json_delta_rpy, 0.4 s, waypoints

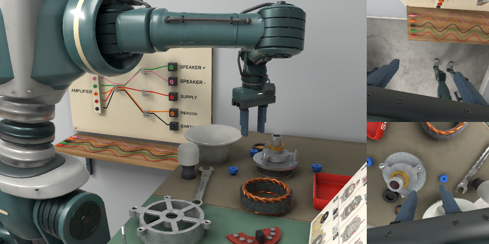R 403 -387 131, 1 -1 -100, -86 51 -1, 44. L 442 372 251, 0 0 -100, 0 -100 0, 110. Base. Camera -543 -737 481, 81 49 -31, 51 -86 -2

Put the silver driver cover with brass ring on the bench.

{"right": {"position": {"x": 41.1, "y": -52.1, "z": 23.6}, "rotation": {"roll": -0.1, "pitch": 0.4, "yaw": -11.9}}, "left": {"position": {"x": 0.1, "y": 0.0, "z": 0.0}}}
